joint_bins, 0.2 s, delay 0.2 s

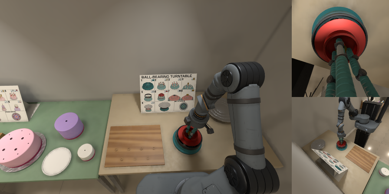R joints 67 -71 41 125 -4 16 -73, 425 -123 104, 0 0 -100, 95 -30 0, 28. Torso joints 866. Base. Camera 20 167 880, 68 -2 -73, -3 -100 0

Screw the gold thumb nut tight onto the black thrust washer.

127 129 128 129 128 127 156 47 128 128 128 128
